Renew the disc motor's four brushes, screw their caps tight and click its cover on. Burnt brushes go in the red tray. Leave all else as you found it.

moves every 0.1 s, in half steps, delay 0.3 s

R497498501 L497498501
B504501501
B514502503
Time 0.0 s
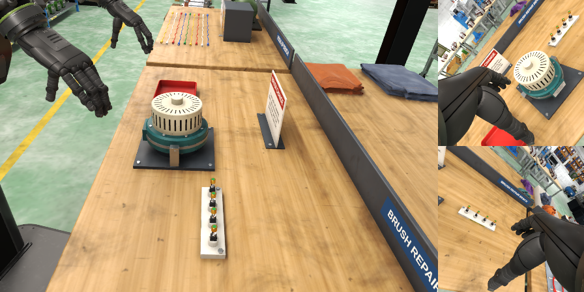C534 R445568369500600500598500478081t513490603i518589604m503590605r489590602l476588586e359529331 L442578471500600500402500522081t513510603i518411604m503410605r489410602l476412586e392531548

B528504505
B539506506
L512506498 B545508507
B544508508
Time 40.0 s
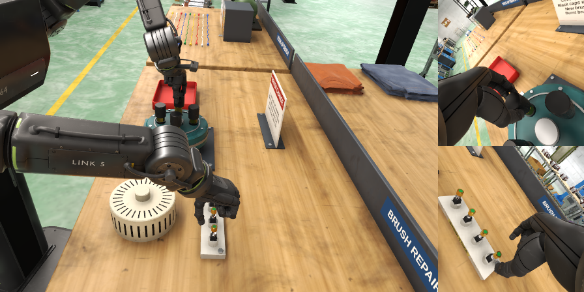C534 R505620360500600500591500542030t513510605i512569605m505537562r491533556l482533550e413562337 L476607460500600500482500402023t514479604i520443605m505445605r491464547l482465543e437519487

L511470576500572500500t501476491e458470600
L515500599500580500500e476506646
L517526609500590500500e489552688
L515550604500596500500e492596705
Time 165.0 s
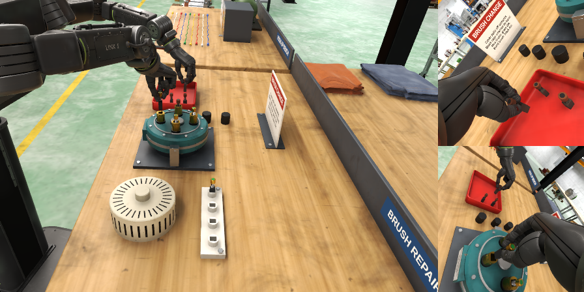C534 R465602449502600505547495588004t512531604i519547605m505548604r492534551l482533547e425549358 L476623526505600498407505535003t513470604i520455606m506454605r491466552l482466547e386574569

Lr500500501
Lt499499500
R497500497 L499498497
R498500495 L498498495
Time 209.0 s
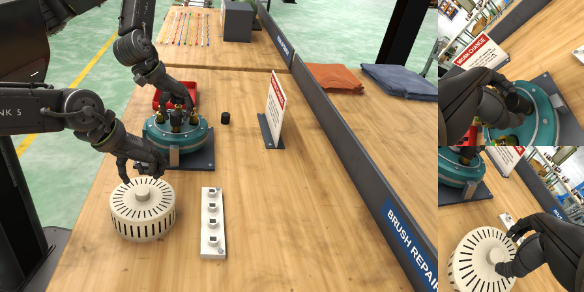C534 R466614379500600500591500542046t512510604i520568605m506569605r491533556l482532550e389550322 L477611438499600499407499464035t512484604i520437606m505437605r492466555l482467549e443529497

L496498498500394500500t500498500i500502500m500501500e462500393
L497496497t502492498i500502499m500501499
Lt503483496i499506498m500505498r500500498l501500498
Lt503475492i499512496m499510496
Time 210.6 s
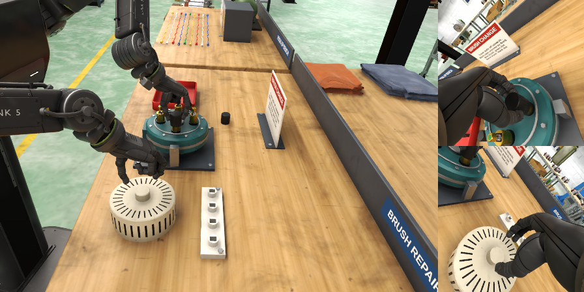C534 R466614379500600500591500542046t512510604i520568605m506569605r491533556l482532550e389550322 L477611438500600501407500464024t512480604i520442605m505443605r492466548l482466544e439523487

L495500502498642499500t501483495i499511497e495568615
L495500502498634499500t501484496r500499499
L497500501498624499500t501486496e502570562
L497498501497620501500i498512497m500508497
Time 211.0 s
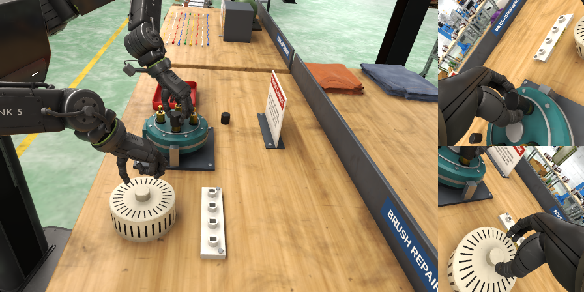C534 R466614379500600500591500542046t512510604i520568605m506569605r491533556l482532550e389550322 L477611438499600501411499545024t512478604i520442605m505443605r491465547l482465543e443533513

L497498501497620501500r500499500
L497498501497626503500
L497500501497634503500
L495498502497642503500e537568433
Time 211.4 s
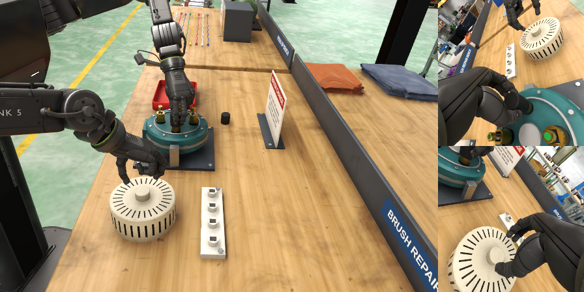C534 R466614379500600500591500542046t512510604i520568605m506569605r491533556l482532550e389550322 L477611438500600502463498593023t511478604i521442605m504442605r492464547l482465543e443544525

L495500502496646505500t502485496e537544405
L493498501496622505500t501492498i499506499m500504499e532514403
L495498502497578503500t501500500i501500500m500501500
L495498502497510501500t501501500i500499500m500499500e502482486
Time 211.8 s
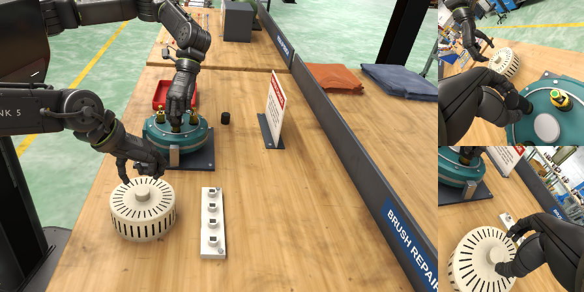C534 R466614379500600500591500542046t512510604i520568605m506569605r491533556l482532550e389550322 L477611438501600502527498596023t511478604i520442605m504443604r492464547l482465543e447558522

L494498504500442500500t500501500i500498500m500498500
L496498505500392500500t500501500i500497500m500497500
L497498503500366500500t500502500i500497500m500497500e462444581
L497498501498360499500t500503500i500496500m500497500
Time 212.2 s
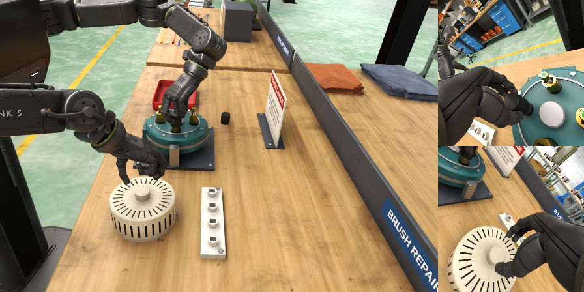C534 R466614379500600500591500542046t512510604i520568605m506569605r491533556l482532550e389550322 L477611438500600500568500573027t511480604i521441606m504442605r492464547l482465543e451559511

L498496499498368499500m500497500
L497496497496378500500m500499500e461368479
L496494498494392500500t501502500m501501500r500500502l500502502e460356440
L493496501496402500500i499501500m501501500r500502505l500501504e467384434
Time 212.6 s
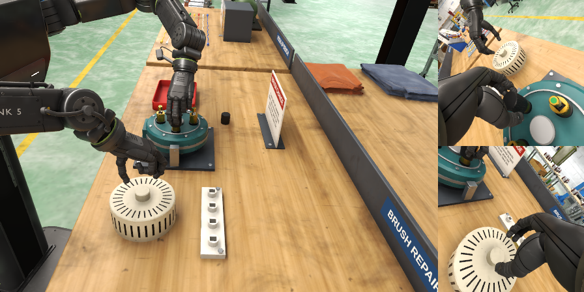C534 R466614379500600500591500542046t512510604i520568605m506569605r491533556l482532550e389550322 L477611438501600502502498600033t511482604i521437606m504437605r492464547l482465543e446551523

L493496501497408501500t501501500r500501503e485446459
L496498500498398499500r500501505l500500502e513516490
L502496501499380497500t501500500r500501504l500500501e530546484
L504494502497364497500l500500501
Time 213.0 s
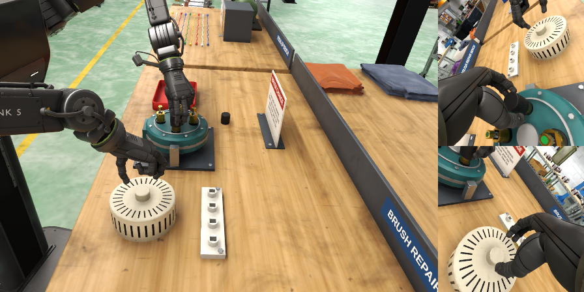C534 R466614379500600500591500542046t512510604i520568605m506569605r491533556l482532550e389550322 L477611438500600501444499583035t512484604i520436606m505437605r492465550l482467545e439529517

L502494501497356497500l500500501e525506409
L499496497499354497500r500500501l500500501e513480375
L496498498501354498500l500500501e500468355
L496498500503354499500l501500501e483464343
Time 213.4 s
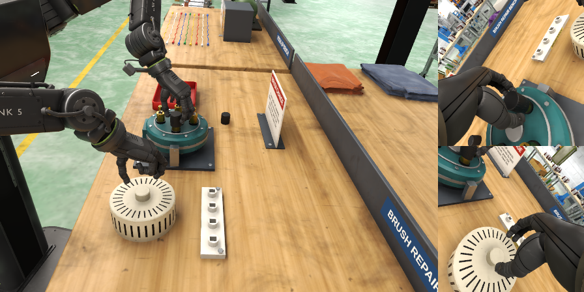C534 R466614379500600500591500542046t512510604i520568605m506569605r491533556l482532550e389550322 L477611438499600500404499529035t512484604i520437606m505437605r492466554l482467547e442532514

L497498503503354499500t500499500i500502500l501501502e470468342
L497498503503354499500t500495500i500506500m500504500e465482351
L496498500503354499500e456492351
L496496498500386500500t500501500i500506500m500504500e460498383
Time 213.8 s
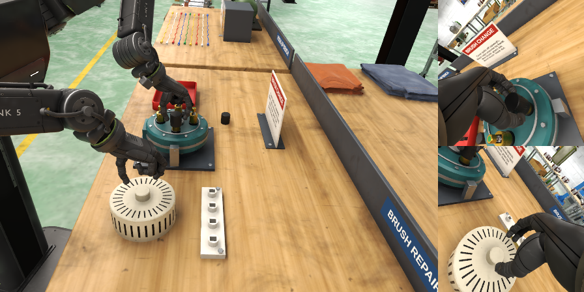C534 R466614379500600500591500542046t512510604i520568605m506569605r491533556l482532550e389550322 L477611438499600499414499449035t512484604i520437606m505437605r492466555l482467548e443528493

L498496495498432499500t501501500i500506500m500504500
L499496497498504499500i500504500m500504500e496498494
L497500501500570500500i500501499m500504500e517494553
L497498501500616500500t501496500i500505499m500501500
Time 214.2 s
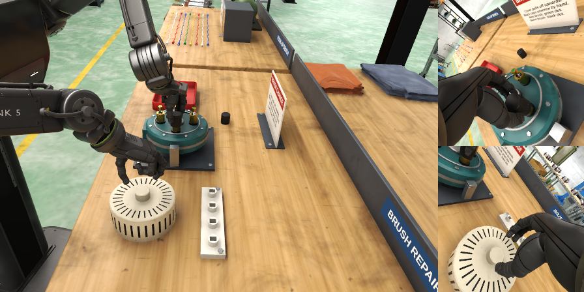C534 R466614378500600500591500542046t512510604i520568605m506569605r491533556l482532550e389550322 L477611438500600501472501404029t512483604i520443606m505442605r492466555l482468550e437525470

L498498499499638502500t501484497i499510497m500505498r500500499l500499499e518482603
L496498498499644502500t502473492i498516495m500510495r500500497l500500498e530506632
L496498498497646501500t502470488i497518493m500513494l501500498e537532656
L496498500498630499500t502472489i497519493l501500498e536550654
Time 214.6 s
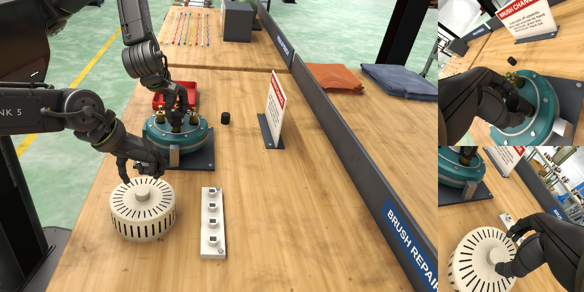C534 R466614379500600500591500542046t512510604i520568605m506569605r491533556l482532550e389550322 L477611438500600501440501420026t513483605i520445606m505445605r492466555l482468550e437523473

L496498500498610499500t503473490m499513494r500500498l501500498
L496498500498592499500r500500498l500500498e515554608
L496498500498582499500r500500498l500500498
L495498502498580499500
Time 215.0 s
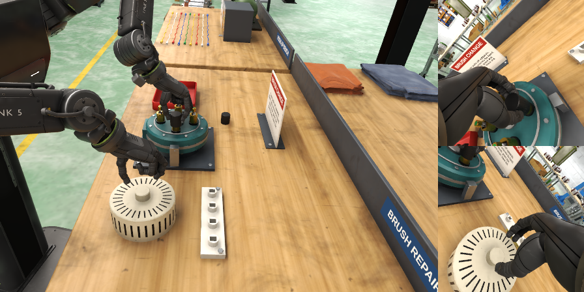C534 R466614379500600500591500542046t512510604i520568605m506569605r491533556l482532550e389550322 L477611438499600500402499479023t512480604i521445606m506445605r492466553l483467547e442526496

L495498502500578500500t504473490r500500498l500499498e497534570
L495498502500580500500e498544566
L495498502499580502500
L495498502499580502500r500499498l500499499
